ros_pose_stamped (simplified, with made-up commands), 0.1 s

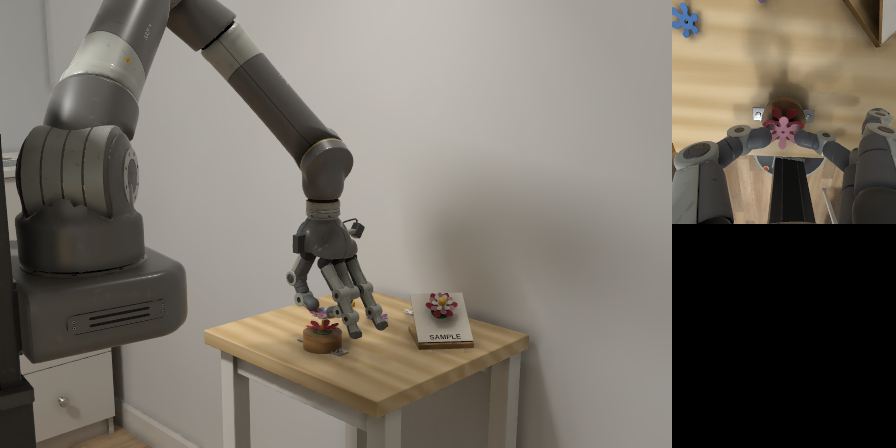R 525 155 64, 0 0 -100, 14 -99 0, 27, tips 0 -27 158, 30 112 167, 0 23 160, -30 109 168. Base. Camera -236 -923 500, 58 79 -20, 81 -59 0
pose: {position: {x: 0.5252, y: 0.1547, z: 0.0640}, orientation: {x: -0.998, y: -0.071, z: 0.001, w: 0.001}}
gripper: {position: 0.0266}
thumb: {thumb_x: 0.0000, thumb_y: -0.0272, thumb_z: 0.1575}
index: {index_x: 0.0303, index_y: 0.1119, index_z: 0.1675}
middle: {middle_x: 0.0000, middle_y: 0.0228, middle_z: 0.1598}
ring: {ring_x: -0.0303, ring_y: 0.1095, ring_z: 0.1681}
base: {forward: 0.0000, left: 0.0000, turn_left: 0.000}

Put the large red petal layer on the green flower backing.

pose: {position: {x: 0.5253, y: 0.1548, z: 0.0588}, orientation: {x: -0.997, y: -0.071, z: 0.000, w: 0.001}}
gripper: {position: 0.0118}
thumb: {thumb_x: 0.0000, thumb_y: -0.0251, thumb_z: 0.1567}
index: {index_x: 0.0303, index_y: 0.1160, index_z: 0.1643}
middle: {middle_x: 0.0000, middle_y: 0.0203, middle_z: 0.1585}
ring: {ring_x: -0.0303, ring_y: 0.1096, ring_z: 0.1680}
base: {forward: -0.0002, left: 0.0000, turn_left: 0.000}
